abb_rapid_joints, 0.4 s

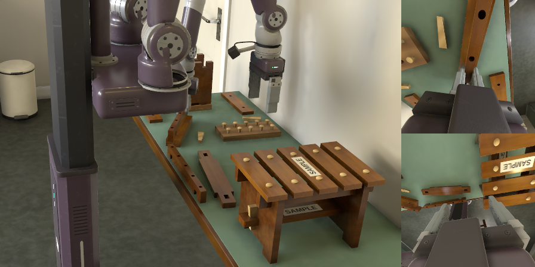R joints 6 0 29 124 1 26 -7, 321 -215 316, 0 1 -100, 0 -100 -1, 94. L joints 30 55 25 114 1 -14 -150, 288 319 74, 0 0 -100, -87 50 0, 18. Torso joints 843. Base. Camera -322 -1427 842, 33 85 -42, 94 -34 5
T_ROB_R: MoveAbsJ [6.2,0.1,29.0,124.3,0.9,26.4,-7.0], vmax, fine, tool0;
T_ROB_R: g_MoveTo 94.0;
T_ROB_L: MoveAbsJ [29.6,55.0,25.4,113.5,0.7,-14.0,-150.3], vmax, fine, tool0;
T_ROB_L: g_MoveTo 17.5;
Set_torso [842.6];
Set_base [0.0,0.0,0.0];

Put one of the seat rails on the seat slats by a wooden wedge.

T_ROB_L: MoveAbsJ [29.6,56.1,25.5,112.6,0.5,-14.2,-150.3], vmax, fine, tool0;
T_ROB_L: g_MoveTo 0.1;
Set_base [-0.1,0.1,0.0];
